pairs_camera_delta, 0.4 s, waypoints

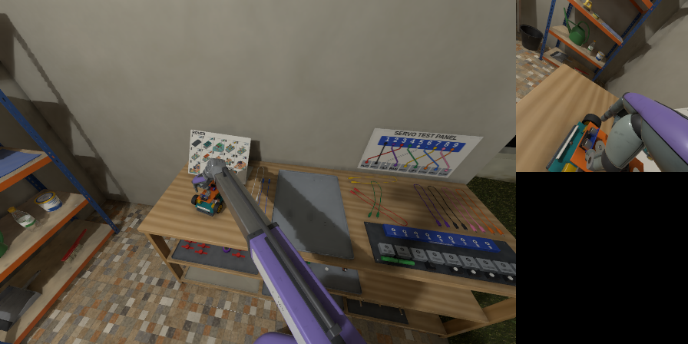R -292 106 993, 0 76 65, -92 -26 30, 32, tips 15 12 122, 15 82 123, 6 36 86, -8 31 78, -18 32 71. Base. Camera 1679, 0 -76 -65

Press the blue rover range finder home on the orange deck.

position x=-5 y=-36 z=-76 rotation rx=+0.1 ry=+0.0 rz=+0.0 grip=+22 thumb thumb_x=+0 thumb_y=-16 thumb_z=+0 index index_x=+0 index_y=+15 index_z=-3 middle middle_x=+0 middle_y=+0 middle_z=+0 ring ring_x=+0 ring_y=+0 ring_z=+0 little little_x=+0 little_y=+1 little_z=+0 | base forward=+0 left=+0 turn_left=+0.0
